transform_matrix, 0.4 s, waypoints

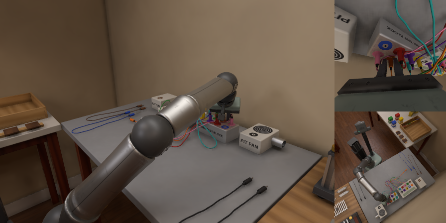R 673 -210 81, 55 20 -81, -34 94 0, 18. Base. Camera -184 -533 469, 75 54 -37, 57 -82 -3
matrix: -0.762 -0.342 0.550 0.673 -0.277 0.940 0.202 -0.210 -0.586 0.002 -0.810 0.081; gripper: 0.018
base: 0.000 0.000 0.000

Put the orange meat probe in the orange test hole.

matrix: -0.761 -0.342 0.551 0.665 -0.278 0.940 0.199 -0.213 -0.586 -0.001 -0.810 0.093; gripper: 0.019
